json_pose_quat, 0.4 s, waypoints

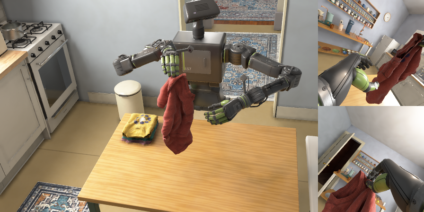R 573 26 560, 80 29 -53, 49 19 85, 0, tips 15 35 124, 20 48 125, 4 49 126, -12 47 122, -28 49 109. L 563 162 378, 4 -95 -32, -99 1 -14, 55, tips 15 -12 124, 21 -82 125, 4 -82 125, -12 -82 121, -27 -84 109. Base. Camera 1893 431 1352, -77 -29 -56, -29 95 -9
{"right": {"position": [0.573, 0.026, 0.560], "rotation": [0.280, 0.499, 0.718, 0.397], "gripper": 0.000, "thumb": [0.015, 0.035, 0.124], "index": [0.020, 0.048, 0.125], "middle": [0.004, 0.049, 0.126], "ring": [-0.012, 0.047, 0.122], "little": [-0.028, 0.049, 0.109]}, "left": {"position": [0.563, 0.162, 0.378], "rotation": [0.372, 0.542, -0.604, 0.450], "gripper": 0.055, "thumb": [0.015, -0.012, 0.124], "index": [0.021, -0.082, 0.125], "middle": [0.004, -0.082, 0.125], "ring": [-0.012, -0.082, 0.121], "little": [-0.027, -0.084, 0.109]}, "base": [0.000, 0.000, 0.000]}

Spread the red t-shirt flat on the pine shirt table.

{"right": {"position": [0.573, 0.025, 0.561], "thumb": [0.018, 0.061, 0.113], "index": [0.019, 0.032, 0.117], "middle": [0.005, 0.040, 0.121], "little": [-0.027, 0.050, 0.109]}, "left": {"position": [0.567, 0.138, 0.381], "rotation": [0.409, 0.546, -0.570, 0.457], "thumb": [0.015, -0.011, 0.124]}}
